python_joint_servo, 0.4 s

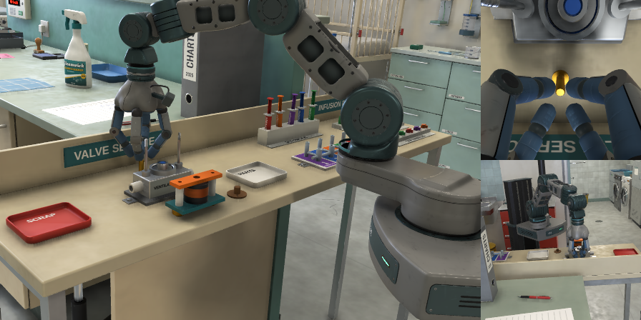R joints 44 -29 41 69 0 70 -16, 642 -246 68, 0 0 -100, 100 1 0, 24, tips 0 -22 157, 21 0 157, 0 22 158, -22 0 157. Torso joints 588. Base. Camera 437 852 439, -1 -94 -33, -100 -1 6
arm.servo_j([0.770, -0.498, 0.719, 1.201, 0.005, 1.224, -0.283])
arm.gripper.move(0.024)
arm.move_thumb(0.000, -0.022, 0.157)
arm.move_index(0.021, 0.000, 0.157)
arm.move_middle(0.000, 0.022, 0.158)
arm.move_ring(-0.022, 0.000, 0.157)
torso.move(0.588)
base.move(0.000, 0.000, 0.000)

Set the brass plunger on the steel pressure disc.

arm.servo_j([0.823, -0.565, 0.757, 1.219, 0.003, 1.168, -0.267])
arm.move_thumb(0.000, -0.022, 0.158)
arm.move_index(0.021, 0.000, 0.158)
arm.move_middle(0.000, 0.021, 0.158)
